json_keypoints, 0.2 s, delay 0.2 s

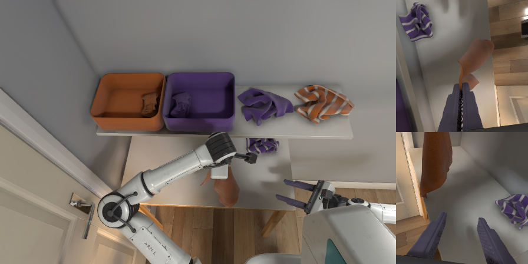R 409 -18 911, 42 70 -57, 86 -51 1, 58. L 429 229 1092, 26 6 -96, -97 0 -26, 3. Base. Camera 61 202 1923, 51 11 -86, 6 -99 -8
{"right": {"points": [357.9, -102.1, 979.8, 375.0, 2.0, 910.7, 442.2, -37.4, 911.8]}, "left": {"points": [398.5, 222.5, 1207.6, 418.0, 229.2, 1088.8, 440.5, 229.2, 1094.8]}, "base": [0.0, 0.0, 0.000]}

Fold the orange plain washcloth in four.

{"right": {"points": [356.8, -101.8, 974.1, 376.1, 3.3, 907.0, 442.4, -37.8, 907.1]}, "left": {"points": [397.7, 219.4, 1212.2, 416.7, 229.8, 1093.6, 440.8, 229.6, 1100.0]}, "base": [0.1, 0.0, 0.000]}
